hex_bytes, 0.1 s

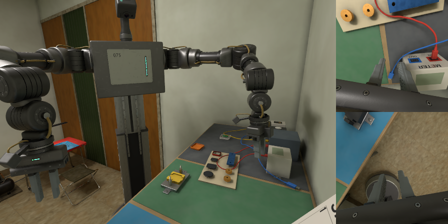R -328 298 377, 2 100 -8, -95 0 -31, 27. L 348 329 606, 8 100 -5, 77 -3 64, 30. Base. Camera 1284, -1 23 97, 100 4 0

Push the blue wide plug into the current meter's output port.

800800800800800800C1D6C884E84B7C17BC843BAD800800800
